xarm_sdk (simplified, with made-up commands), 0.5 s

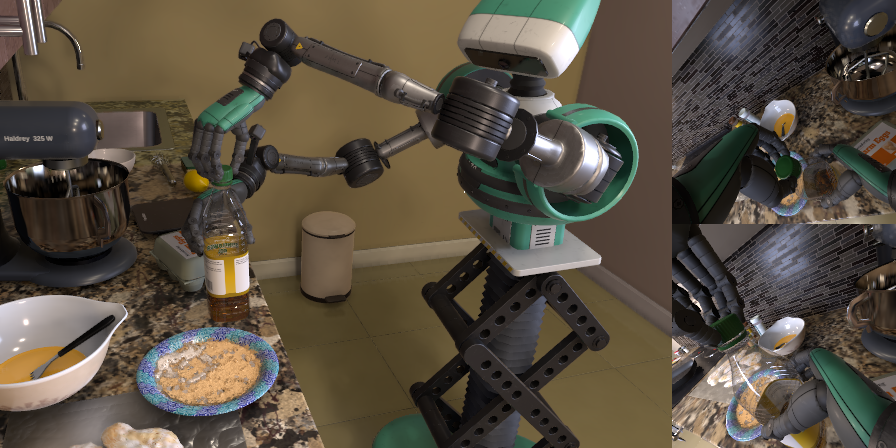R 622 106 145, -9 88 -47, 99 10 0, 69, tips 15 -2 125, 21 81 125, 4 81 126, -13 80 122, -27 79 109. L 616 111 275, -1 1 -100, -95 -32 0, 27, tips 16 -27 124, 21 -70 125, 3 -69 125, -12 -64 122, -28 -67 110. Camera 650 1053 611, -21 -88 -42, -98 22 5
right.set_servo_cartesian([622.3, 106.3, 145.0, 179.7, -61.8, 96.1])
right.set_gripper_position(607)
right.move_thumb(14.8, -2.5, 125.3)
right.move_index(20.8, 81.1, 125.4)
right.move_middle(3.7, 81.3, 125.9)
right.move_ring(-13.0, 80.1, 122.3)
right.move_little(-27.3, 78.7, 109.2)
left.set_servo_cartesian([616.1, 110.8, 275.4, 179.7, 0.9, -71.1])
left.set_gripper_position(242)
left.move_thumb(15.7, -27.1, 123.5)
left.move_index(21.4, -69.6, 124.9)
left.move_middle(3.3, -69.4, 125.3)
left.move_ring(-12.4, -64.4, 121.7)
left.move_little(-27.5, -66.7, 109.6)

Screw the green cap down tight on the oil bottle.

right.set_servo_cartesian([622.5, 107.5, 143.9, 180.3, -61.8, 95.8])
right.set_gripper_position(479)
right.move_thumb(14.3, 17.3, 127.3)
right.move_index(20.4, 66.7, 123.5)
right.move_middle(3.7, 74.0, 124.7)
right.move_ring(-12.3, 75.7, 121.3)
right.move_little(-27.3, 78.5, 109.3)
left.set_servo_cartesian([614.1, 111.8, 270.4, 179.3, 0.0, -132.2])
left.set_gripper_position(109)
left.move_thumb(19.6, -64.9, 106.5)
left.move_index(20.2, -46.7, 117.9)
left.move_middle(4.3, -54.6, 120.2)
left.move_ring(-12.4, -64.3, 121.7)
left.move_little(-27.5, -66.5, 109.5)
